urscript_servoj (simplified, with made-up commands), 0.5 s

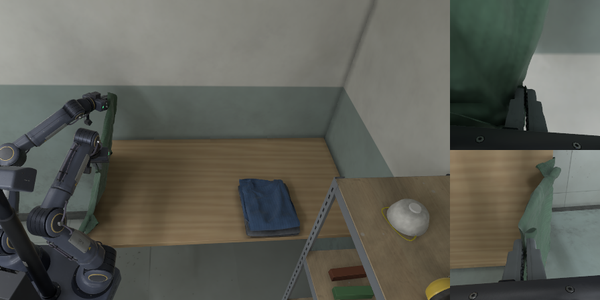R joints -106 38 -108 84 22 90 -18, 366 -85 462, 28 9 -95, -32 95 0, 4. L joints 3 54 67 50 84 -43 -150, 772 42 493, 92 -27 -29, 29 96 0, 3. Torso joints 518. Base. Camera -568 -707 1603, 71 9 -70, 20 -98 8
right: servoj([-1.8534, 0.6668, -1.8836, 1.4711, 0.3889, 1.5698, -0.3151])
right: rq_move(246)
left: servoj([0.0536, 0.9502, 1.1679, 0.8643, 1.4701, -0.7463, -2.6163])
left: rq_move(249)
set_torso([0.518])
set_base([0.000, 0.000, 0.0000])

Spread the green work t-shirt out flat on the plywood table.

right: servoj([-1.8745, 0.7015, -1.8605, 1.4669, 0.4146, 1.5789, -0.2649])
right: rq_move(255)
left: servoj([0.1437, 0.9248, 1.2269, 0.9394, 1.4775, -0.7451, -2.6297])
left: rq_move(255)
set_torso([0.519])
set_base([0.009, -0.025, 0.0017])
